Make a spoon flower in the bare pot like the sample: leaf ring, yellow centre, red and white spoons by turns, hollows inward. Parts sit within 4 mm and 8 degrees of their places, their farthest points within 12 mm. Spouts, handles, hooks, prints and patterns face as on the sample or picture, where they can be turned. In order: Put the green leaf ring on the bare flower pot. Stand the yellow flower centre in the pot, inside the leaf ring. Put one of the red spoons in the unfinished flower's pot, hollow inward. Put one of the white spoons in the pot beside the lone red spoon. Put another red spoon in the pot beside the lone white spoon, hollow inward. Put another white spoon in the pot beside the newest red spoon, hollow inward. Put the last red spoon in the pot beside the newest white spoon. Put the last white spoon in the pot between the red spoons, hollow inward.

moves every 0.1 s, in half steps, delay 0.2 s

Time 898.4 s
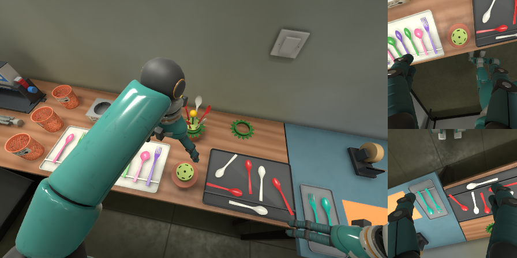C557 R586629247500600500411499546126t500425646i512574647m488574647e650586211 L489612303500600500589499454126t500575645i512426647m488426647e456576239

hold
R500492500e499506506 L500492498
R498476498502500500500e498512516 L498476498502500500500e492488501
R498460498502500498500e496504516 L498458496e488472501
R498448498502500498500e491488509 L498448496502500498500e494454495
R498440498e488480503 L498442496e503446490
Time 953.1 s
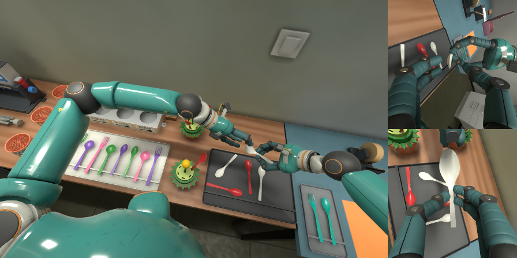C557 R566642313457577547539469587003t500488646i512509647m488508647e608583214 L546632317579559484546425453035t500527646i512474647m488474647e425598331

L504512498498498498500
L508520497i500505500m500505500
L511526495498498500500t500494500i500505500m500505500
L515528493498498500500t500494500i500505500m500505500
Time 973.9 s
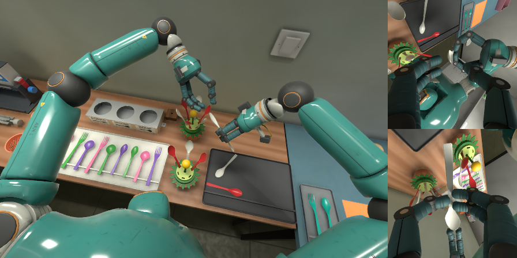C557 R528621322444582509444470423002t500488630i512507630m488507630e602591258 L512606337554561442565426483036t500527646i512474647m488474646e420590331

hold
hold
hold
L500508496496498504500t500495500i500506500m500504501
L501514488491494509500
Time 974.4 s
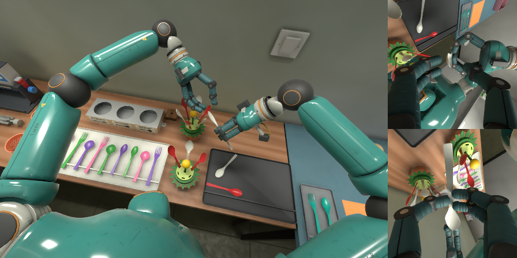C557 R526620322442581508447470421002t500488630i512507630m488507630e602591259 L513607337556559442564425485036t500527646i512474647m488474646e420591331

L504520482489490515500t500495500i500506500
L504524480486486519500t500495500i500506500m500505500
L508524481482484520500t500495500i500506500m500506500
L512520483482486518500t500495500i500506500m500506500
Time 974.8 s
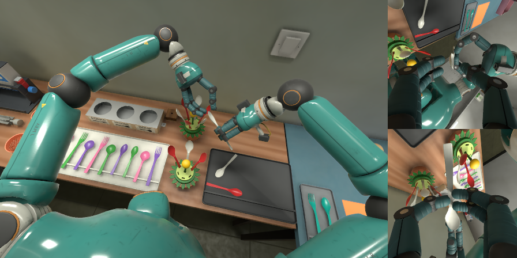C557 R526620322442581508447470421002t500488630i512507630m488507630e602591259 L513610334554560441571430494026t500522646i512480647m488477647e420591331

L511514485489490515500t500495500i500506500m500506500
L509510489493494509500t500495500i500506500m500506500
Lt500495500i500506500m500506500
Lt500495500i500506500m500506500
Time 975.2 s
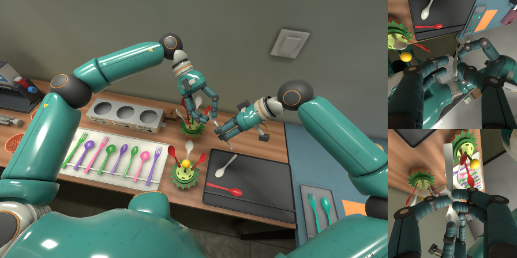C557 R527620322442581508447470421002t500488630i512507630m488507630e602591259 L515614330552560439579440508014t500516646i512487647m488484647e420592331

Lt500495500i500506500m500506500
Lt500495500i500505500m500506500
Lt500495500m500506500
Lt500499499i500502499m500502499
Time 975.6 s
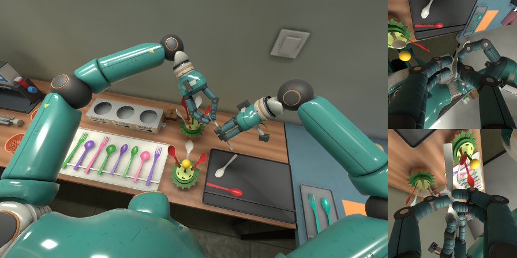C557 R526620322442581508447470421002t500488630i512507630m488507630e602591259 L516614330552560439580440509002t500511646i512493647m488490647e421592331

Lt500489494i500510495m500509495
Lt500481489i500517491m500515492
Rt500505496i500497499m500498499 Lt500477486i500519489m500517490
Rt500502499i500499500m500499500 L500500500t500477486i500519489
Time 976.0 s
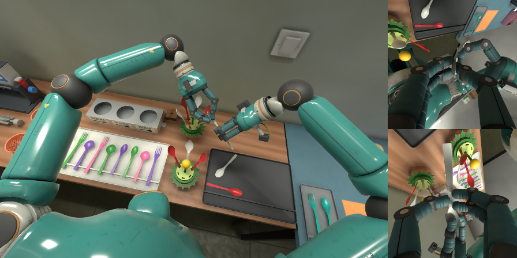C557 R526620322442581508447470421002t500488630i512507630m488507630e602591259 L516614330552560439580440509000t500508645i512496646m488495646e421592331

Rt500499500i500501500m500501500 Lt500477486m500516491
Rt500497500i500502500m500502500 Li500519490
Rt500496500i500504500m500504500
Rt500495500i500505500m500505500
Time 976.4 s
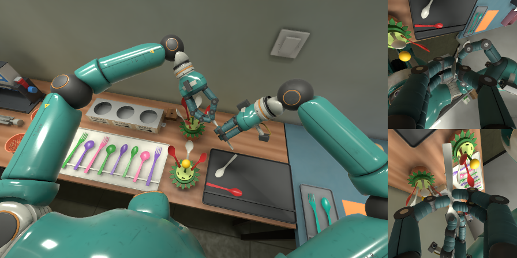C557 R526620322442581508447470421003t500488630i512507631m488507630e602591259 L516615330552560439580440509000t500507644i512497646m488496645e421592331

Rt500494500i500508500m500508500
hold
Rt500499499
hold
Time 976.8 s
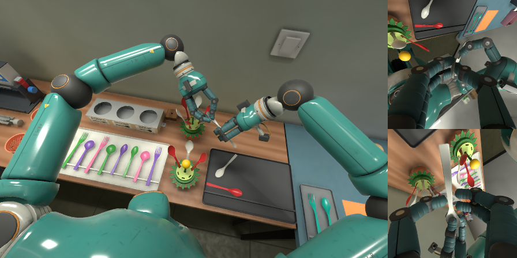C557 R526620322442581508447470421015t500482630i512513631m488513630e602591259 L516614330552560439580440509000t500507644i512497646m488496645e421592331

hold
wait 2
R510486499500498498500t500497500i500504500m500504500
R522476496500498496500t500494500i500507500m500507500 L496500498
R529480489501494490500 L484502482504496504500e470484497
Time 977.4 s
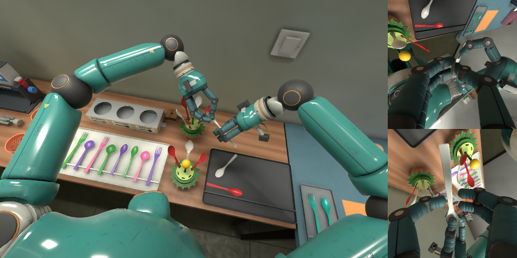C557 R527620322442581508447470421018t500482629i512517631m488517631e602591259 L516614330552560439580440509000t500507644i512497646m488496645e421592331

R530494481502490484500 L467504463509492509500
R523522474502488480500 L447504441513486515500
R515554467500488480500 L433508423516482520500
R512574463500486480500e508504485 L430510415518482520500t500476485i500520489m500517491
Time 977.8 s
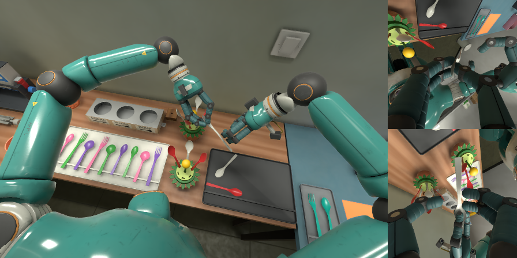C557 R533617319449586506449475418030t500476629i512523631m488523631e602588257 L511615324551565444582444510000t500507644i512497646m488496645e414589330

R510582461502486478500 L432512413518484520500t500473483i500522487m500520489
R508582461502488478500 L436516417516484522500t500471481i500524486m500522488
R508582463502488478500 L437518424516482522500
R510582463502486480500 L442520438518482522500t500472481
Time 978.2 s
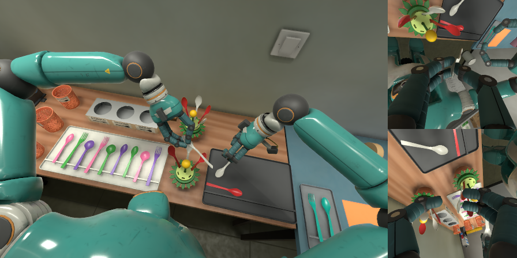C557 R536634311463593502454484413031t500476629i512523631m488523631e604589253 L495618307547579461588455515000t500506644i512497646m488496645e395578324

R510582463502486480500 L446522455518482522500e477450466
R510582463502488478500 L452528473516482522500
R508582463502488478500 L459530490516482522500
R505580466500486480500 L465534507518482522500
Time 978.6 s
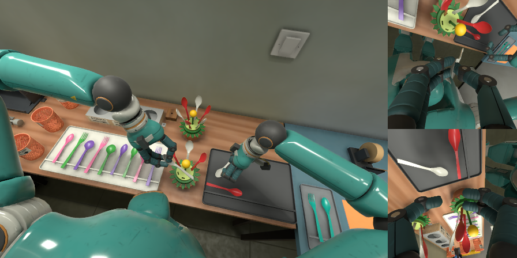C557 R538652302479598500461492408031t500476629i512523631m488523631e605594252 L483623295538590480592467522000t500506644i512497646m488496645e387567317

R505580470500486480500e494526520 L472538517518482520500
R504578476502488482500 L489540515518484520500
R502572484502490484500 L505536507516486518500
R503560492 L514530501509490513500
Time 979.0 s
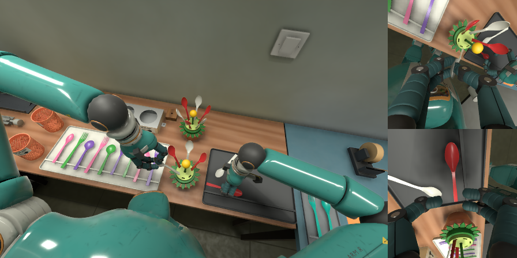C557 R540670295494600499469498405031t500476629i512523631m488523631e605600255 L475631297525597497592477531000t500506644i512497646m488496645e388561314

R502540498 L512522499503494506500
R500520500 L506512499502498502500
R498506500
hold
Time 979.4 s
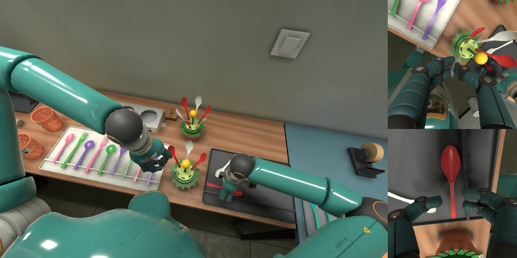C557 R540681294500600500472499404031t500476629i512523631m488523631e604607258 L477636298517598504592483536000t500506644i512497646m488496645e398559316

hold
R502508502t500505500i500496500m500496500 L500502500
R502516504t500506500i500495500m500495500 L500504498500502502500
R503520508i500495500m500495500 L500508498500502504500
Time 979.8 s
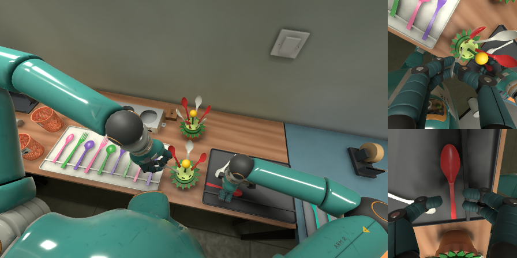C557 R540682294500600500472500404031t500476629i512523631m488523631e603607258 L477637298517598505592483536000t500506644i512497646m488496645e399559316

R503520512i500495500m500495500 L502510498501504506500
R503516512t500502500i500495500m500495500 L504510498
R503510510i500495500m500495500 L504510500500502502500
Rt500503500i500498500m500495500 L504514500
